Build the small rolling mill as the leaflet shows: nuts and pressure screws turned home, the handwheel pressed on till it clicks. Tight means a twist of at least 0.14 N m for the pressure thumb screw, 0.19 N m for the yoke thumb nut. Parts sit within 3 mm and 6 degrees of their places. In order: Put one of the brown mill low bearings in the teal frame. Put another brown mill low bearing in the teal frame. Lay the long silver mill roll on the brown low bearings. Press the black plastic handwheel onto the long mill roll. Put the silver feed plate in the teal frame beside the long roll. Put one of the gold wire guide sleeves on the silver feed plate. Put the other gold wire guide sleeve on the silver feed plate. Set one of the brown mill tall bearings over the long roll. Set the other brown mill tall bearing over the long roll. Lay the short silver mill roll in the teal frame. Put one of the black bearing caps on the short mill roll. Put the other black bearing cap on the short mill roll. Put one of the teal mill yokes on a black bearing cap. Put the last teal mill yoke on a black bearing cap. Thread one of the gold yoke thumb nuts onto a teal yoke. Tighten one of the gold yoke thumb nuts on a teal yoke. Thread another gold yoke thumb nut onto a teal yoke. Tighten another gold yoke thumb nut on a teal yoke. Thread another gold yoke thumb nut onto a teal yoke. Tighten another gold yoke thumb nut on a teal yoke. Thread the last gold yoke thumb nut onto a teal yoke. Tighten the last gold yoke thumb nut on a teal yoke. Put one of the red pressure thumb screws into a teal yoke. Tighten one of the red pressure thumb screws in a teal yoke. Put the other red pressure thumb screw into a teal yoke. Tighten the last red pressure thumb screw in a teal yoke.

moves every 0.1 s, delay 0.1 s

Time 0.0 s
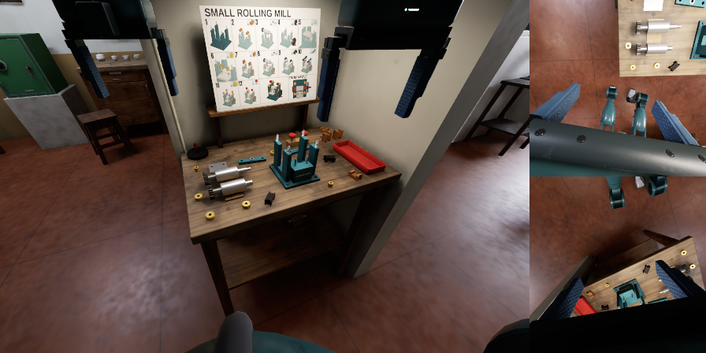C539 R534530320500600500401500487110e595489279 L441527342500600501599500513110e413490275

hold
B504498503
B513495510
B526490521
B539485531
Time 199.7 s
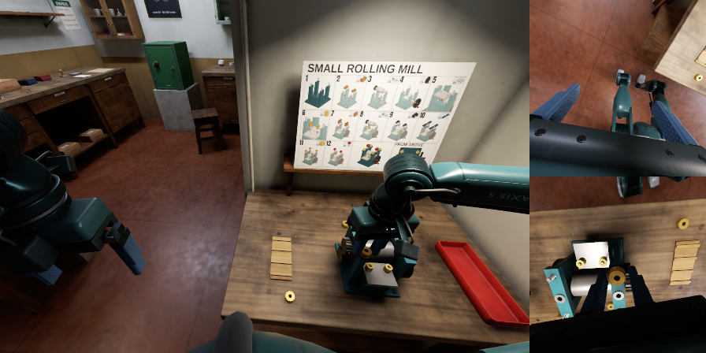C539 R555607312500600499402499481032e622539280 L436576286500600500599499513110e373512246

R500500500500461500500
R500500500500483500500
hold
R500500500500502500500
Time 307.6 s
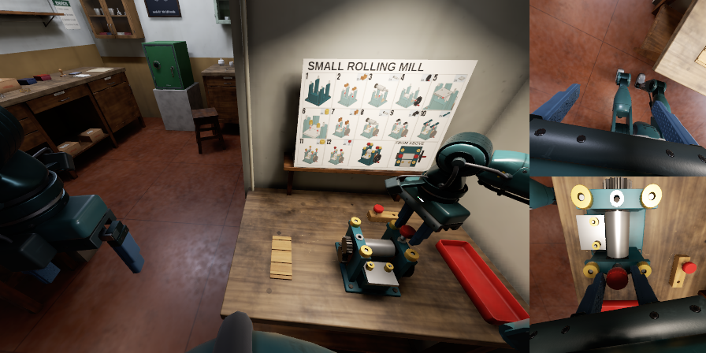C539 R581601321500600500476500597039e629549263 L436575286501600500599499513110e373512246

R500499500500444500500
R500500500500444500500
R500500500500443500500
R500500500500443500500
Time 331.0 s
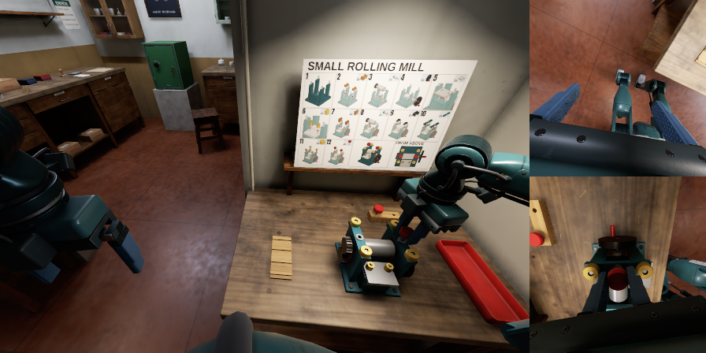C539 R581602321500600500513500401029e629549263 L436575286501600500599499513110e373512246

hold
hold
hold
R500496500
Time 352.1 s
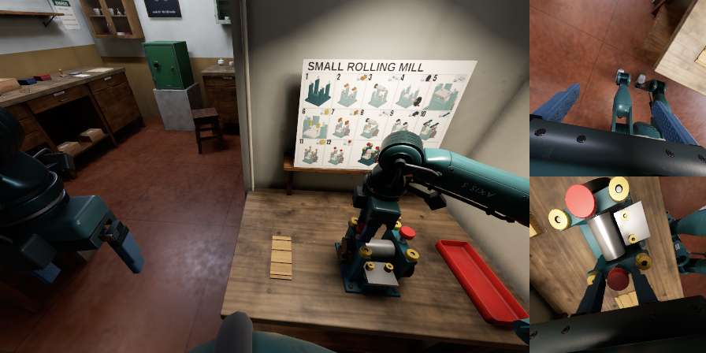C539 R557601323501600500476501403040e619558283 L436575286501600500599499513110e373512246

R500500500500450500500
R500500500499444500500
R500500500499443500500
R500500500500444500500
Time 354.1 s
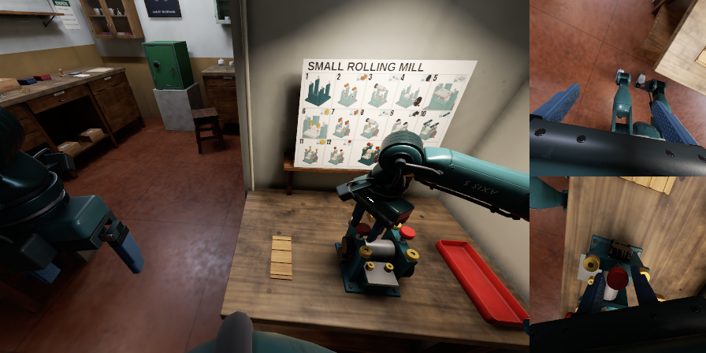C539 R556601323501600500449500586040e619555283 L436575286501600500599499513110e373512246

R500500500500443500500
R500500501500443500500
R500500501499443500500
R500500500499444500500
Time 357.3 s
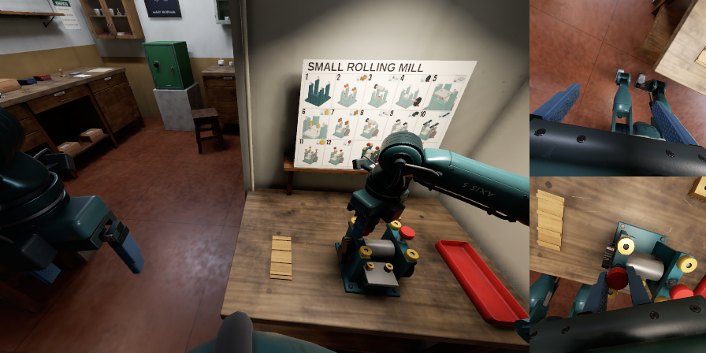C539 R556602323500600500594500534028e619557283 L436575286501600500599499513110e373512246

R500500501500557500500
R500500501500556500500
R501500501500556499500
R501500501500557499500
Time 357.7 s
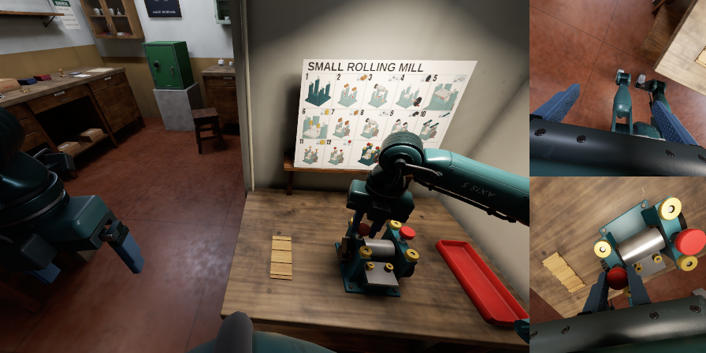C539 R556601323500600500589500454028e619558283 L436575286501600500599499513110e373512246

R501500501500557499500
R501500501500556499500e500499501
R501500501500557499500
R501500501500556499500
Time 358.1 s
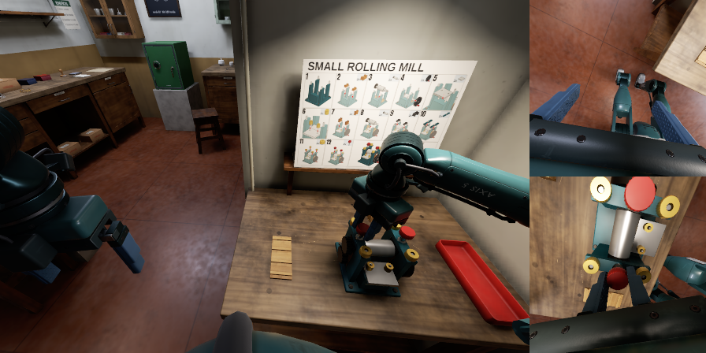C539 R556601323500600500527500404028e619558283 L436575286501600500599499513110e373512246

R501500500500544499500
R501500500500523499500
hold
hold
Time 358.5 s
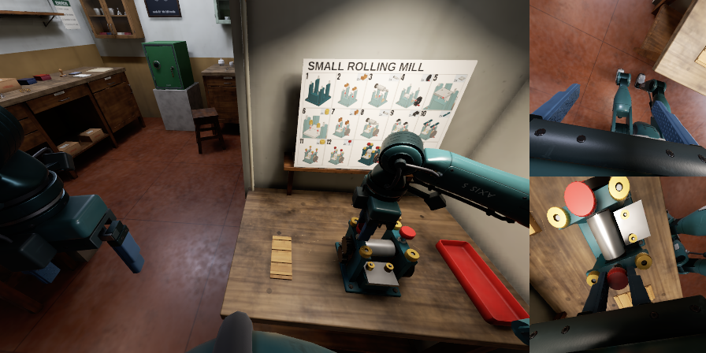C539 R556601323500600500476500403028e619558283 L436575286501600500599499513110e373512246

hold
R501500500500500500511
hold
hold
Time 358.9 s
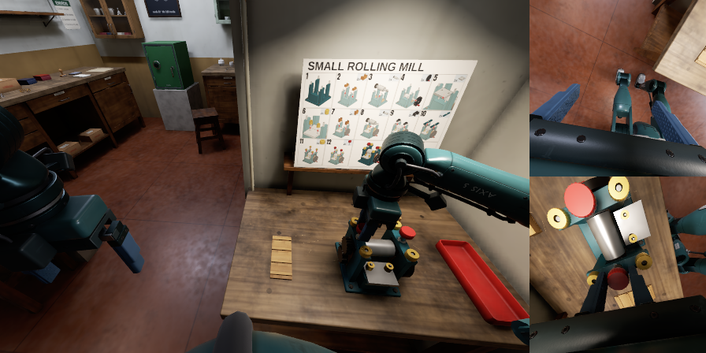C539 R556601323500600500476500403037e619558282 L436575286501600500599499513110e373512246

hold
R499500500500487499500
R500500500500466499500
R500500500500450500500
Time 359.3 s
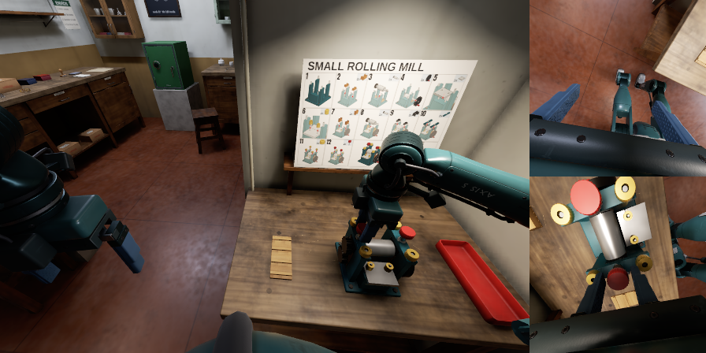C539 R556601323501600500489500401039e619558283 L436575286500600500599499513110e373512246

R500500500499445500500
R500500500499443500500
R500500500500443500500
R500500500500443500500e502496499
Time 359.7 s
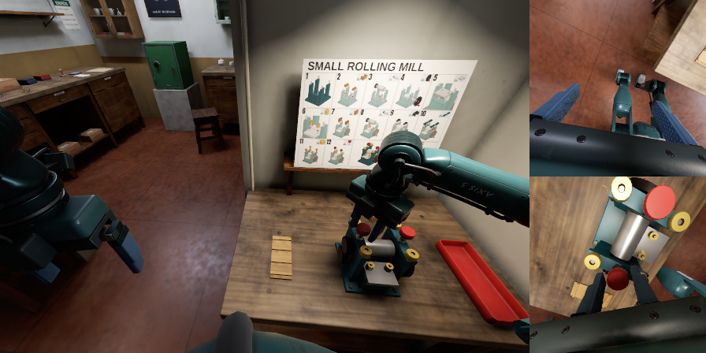C539 R556601323501600500564499423039e618558283 L436575286501600500599499513110e373512246

R500500500500444500500
R500499500500443500500
R500500500500443500500
R500500500500444500500
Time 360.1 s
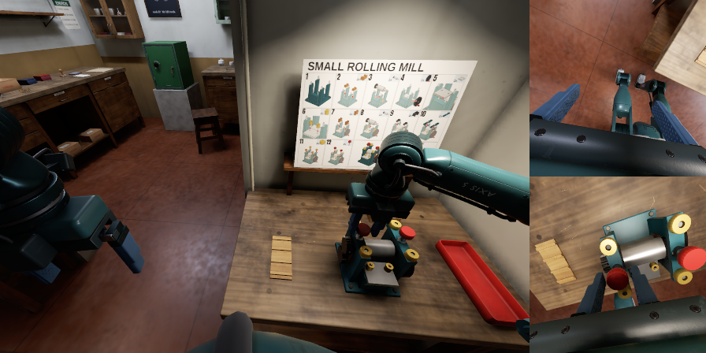C539 R556601323501600500600499495039e619557283 L436575286500600500599499513110e373512246

R500500500499444500500
R500500500499443500500
R500500500500443501500
R500500500500444501500
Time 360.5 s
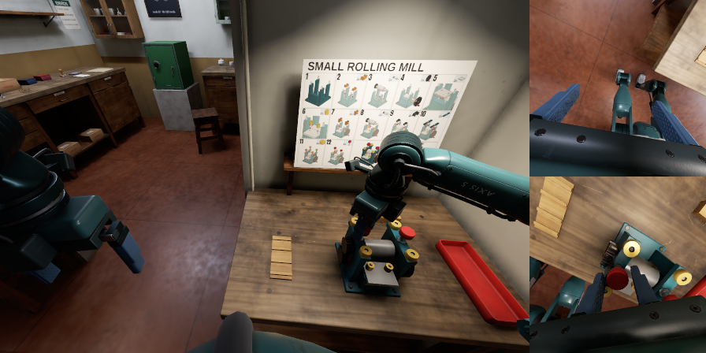C539 R556601323501600500572500570039e619557283 L436575286501600500599499513110e373512246

R500500500500444500500e501495500
R500500501500443500500
R500500500500444500500
R500500500500443500500
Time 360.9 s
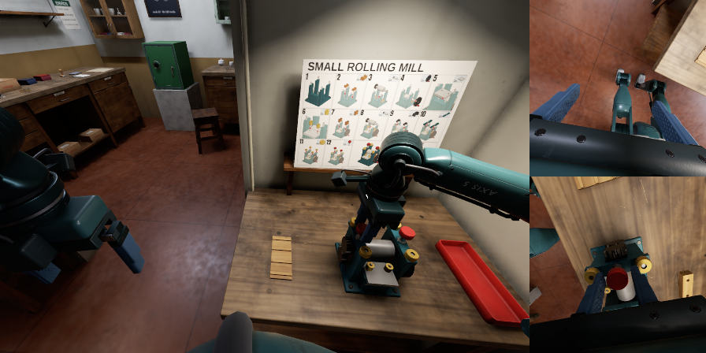C539 R556602323500600500498500600039e619556283 L436575286501600500599499513110e373512246

R500500500500443500500
R500500500500443500500
R500500500499444500500
R500500500499444500500
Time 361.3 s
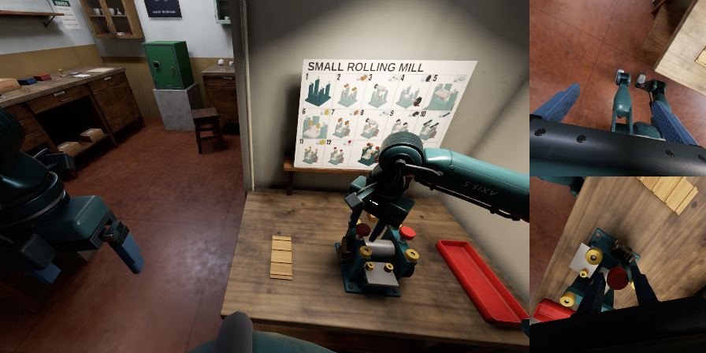C539 R556602323500600500425500566039e619556283 L436575286501600500599499513110e373512246

R500500500500443500500
R500500500500443500500
R501500500500444500500
R500500500500444500500e501496500
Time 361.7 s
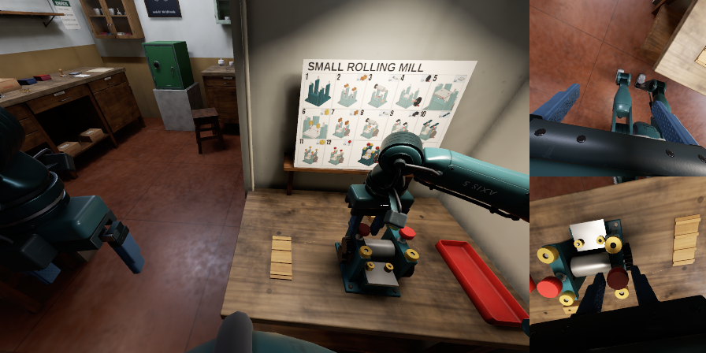C539 R556601323500600500400500491039e619555283 L436575286501600500599499513110e373512246

R500500500500443500500
R500500500500456500461
R500500500500478500500
R500500500500493500500
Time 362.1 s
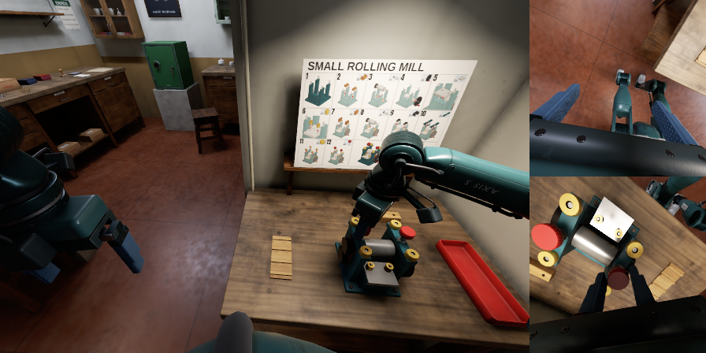C539 R556601323500600500430500429031e619554283 L436575286501600500599499513110e373512246

hold
hold
hold
R501500500500513500500
R501500500500535500500
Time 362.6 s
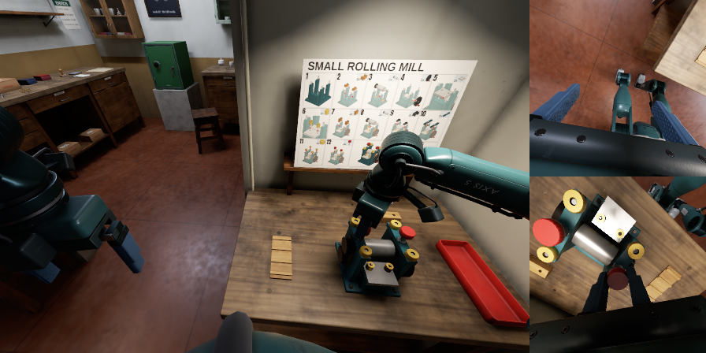C539 R556601323500600500431500427029e619554283 L436575286501600500599499513110e373512246

R501500500500550499500
R500500500500556500500
R501500500500557500500
R501500500500556499500
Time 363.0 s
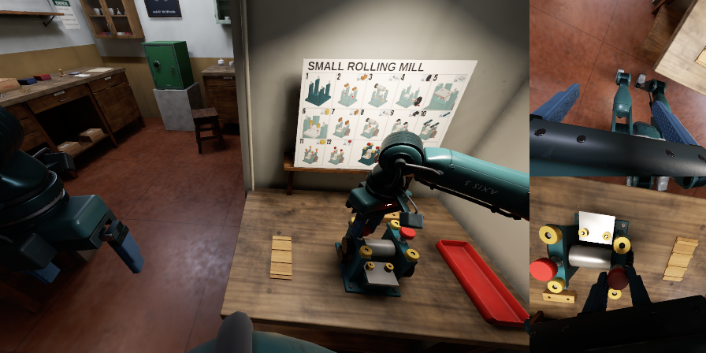C539 R556601323500600500402500482029e619555283 L436575286501600500599499513110e373512246

R501500500500556500500e500498500
R501500500500557500500
R500500500500557499500
R500500500500557499500
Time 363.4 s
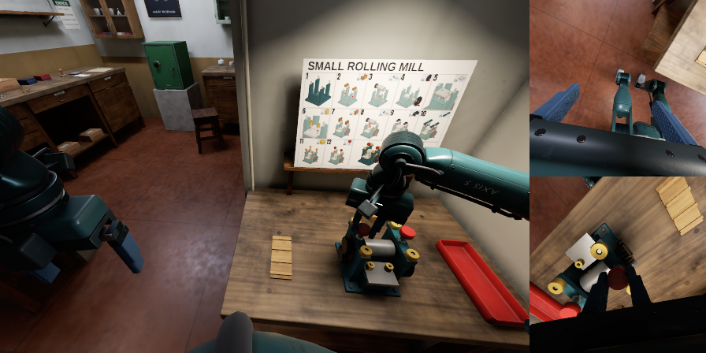C539 R556601323500600500419500559029e619555283 L436575286501600500599499513110e373512246

R501500500500557500500
R501500500500557500500
R501500500500556499500
R500500500500557499500
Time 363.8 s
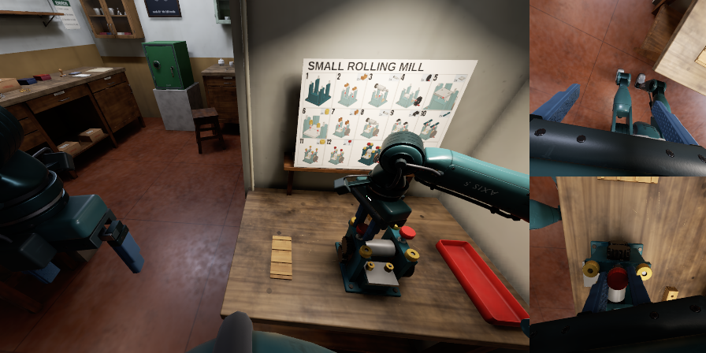C539 R556601323500600500489500599029e619556282 L436575286501600500599499513110e373512246

R500500500500557499500
R501500500500557499500
R501500500500557499500e501497500
R501500500500557499500
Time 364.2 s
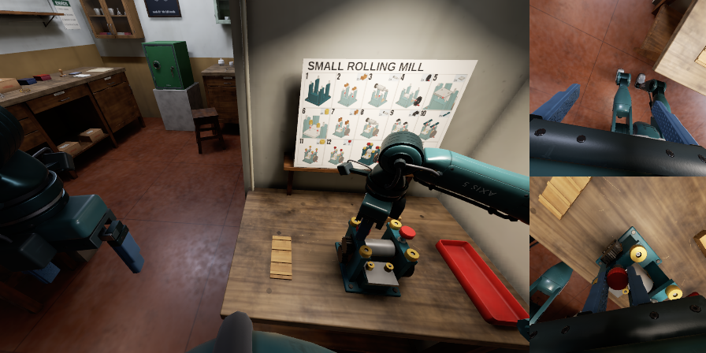C539 R556601323500600500565500576029e619557283 L436575286501600500599499513110e373512246

R501500500500556499500
R501500500500556499500
R501500500500557499500
R501500500500557499500
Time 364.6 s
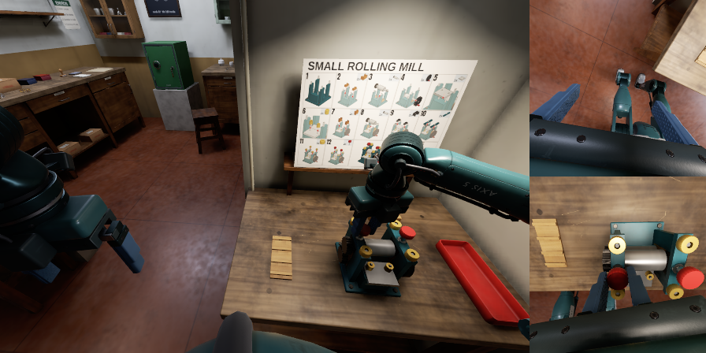C539 R556601323500600500600500504029e619556283 L436575286501600500599499513110e373512246

R501500500500557499500
R501500500500556499500
R501500500500556499500
R501500500500557500500
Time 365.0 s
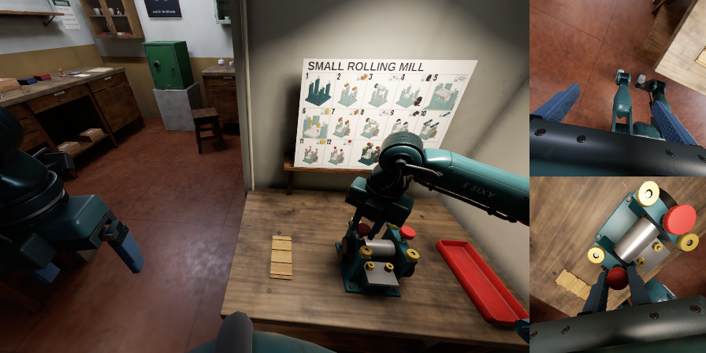C539 R556601323500600500571500429029e619557283 L436575286501600500599499513110e373512246

R501500500500557500500
R501500500500557499500
R501500500500545499500
R501500500500523500500
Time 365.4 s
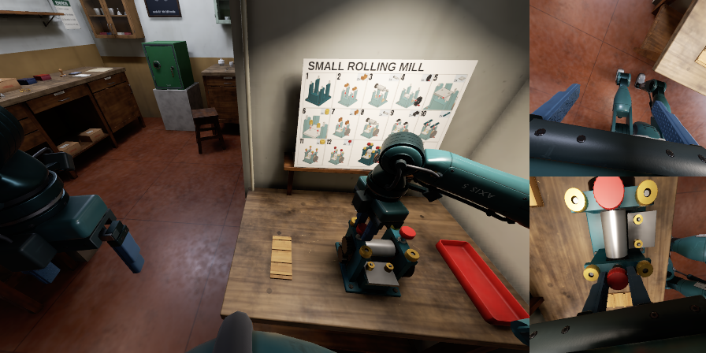C539 R556602323500600500496500400029e619559282 L436575286501600500599499513110e373512246

hold
hold
R501500500500499499511
hold
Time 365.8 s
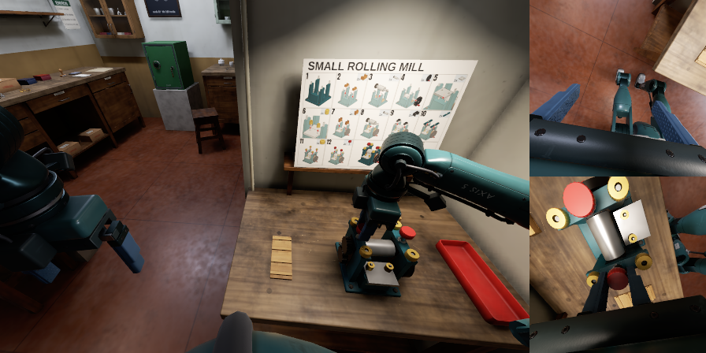C539 R556602323500600500476500403029e619559282 L436575286501600500599499513110e373512246

hold
R499500500
R499500500500496501500
R500500500500478500500e501496500
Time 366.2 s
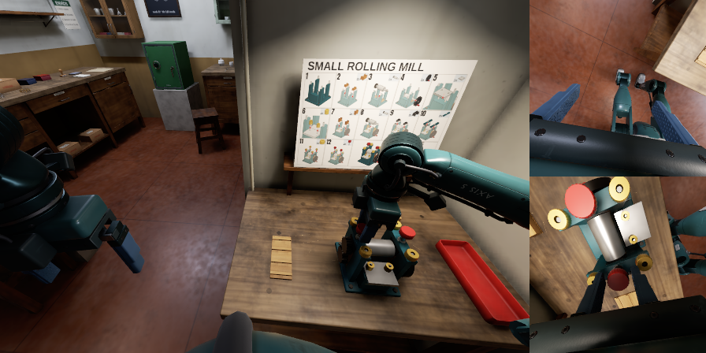C539 R556602323501600500477501403040e618559283 L436575286501600500599499513110e373512246

R500500500499458500500
R500500500499447500500
R500500500500445500500
R500500500500445500500
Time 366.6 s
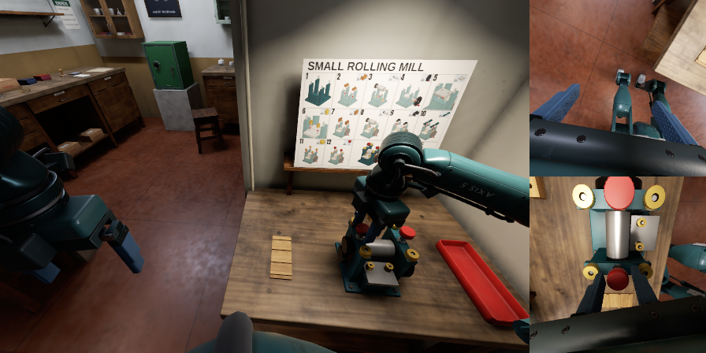C539 R556602323501600500526500403040e619558283 L436575286501600500599499513110e373512246

R500500500500446500500
R500500501500445500500
R500500500500445500500
R500500500499444500500
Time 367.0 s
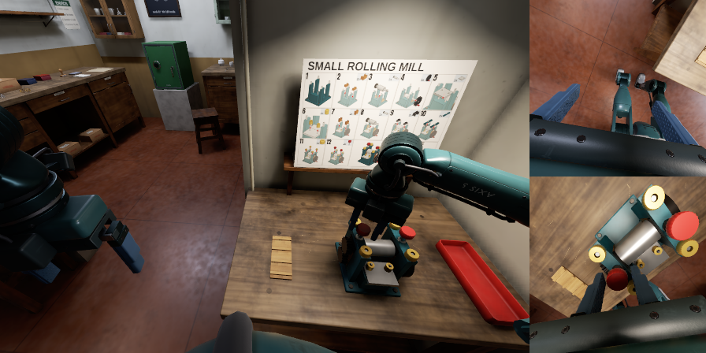C539 R556602323501600500587500451040e619558283 L436575286501600500599499513110e373512246

R500500500499446500500e501496500
R500500500500446501500
R500500500500445501500
R500500500500445500500
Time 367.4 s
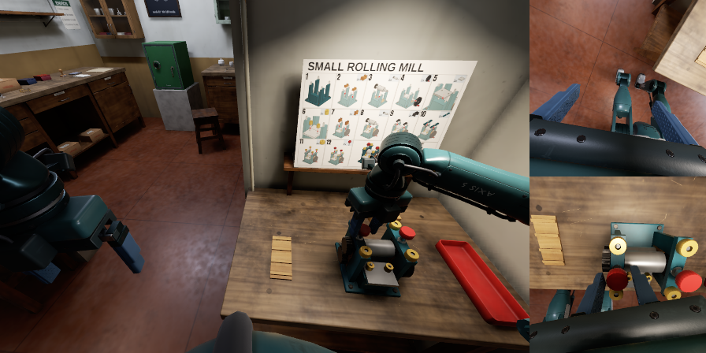C539 R556602323500600500596500528040e619557283 L436575286500600500599499513110e373512246

R500500500500449500461
R500500500500468500500
R500500500500487500500
hold
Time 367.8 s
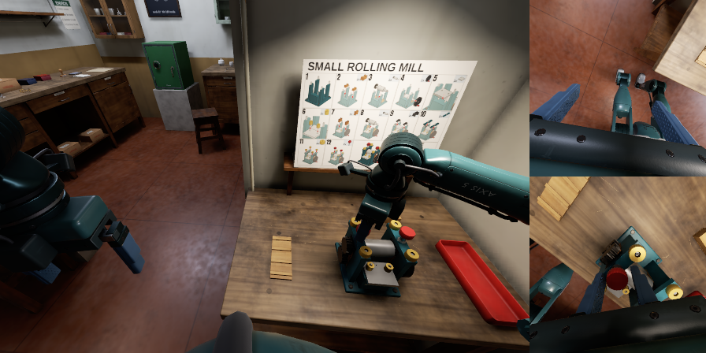C539 R556602323500600500557500582040e619557283 L436575286500600500599499513110e373512246

hold
hold
hold
hold
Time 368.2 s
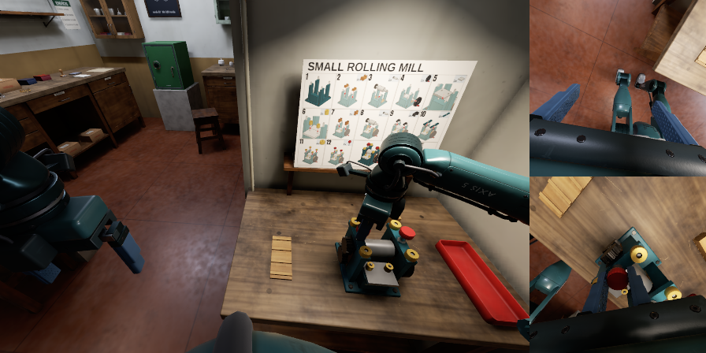C539 R556602323500600500555500584029e619557283 L436575286501600500599499513110e373512246

R501500500500504500500
R501500501500522500500
R501500501500542500500
R500500501500553500500
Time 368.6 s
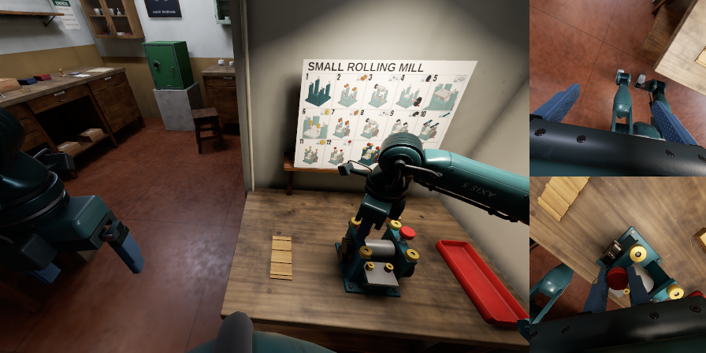C539 R556602323500600500565500576029e619557283 L436575286501600500599499513110e373512246

R500500501500555499500e500500501
R501500500500556500500
R501500500500556500500
R501500501500556499500
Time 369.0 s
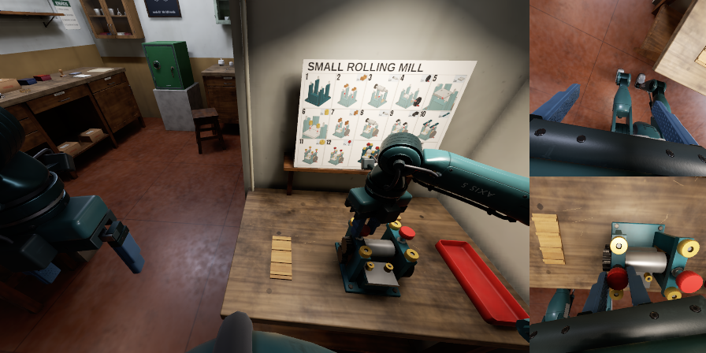C539 R556602323500600500600500510029e619557283 L436575286501600500599499513110e373512246

R501500501500552499500
R501500501500538499500
R501500501500524499500
R501500500500516499500
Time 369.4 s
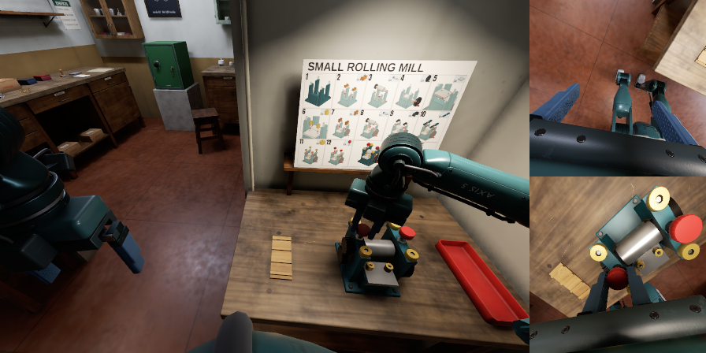C539 R556602323500600500582500443029e619558283 L436575286501600500599499513110e373512246

R501500500500514499500
R501500501500514500500
R501500501500514499500
R501500501500514499500
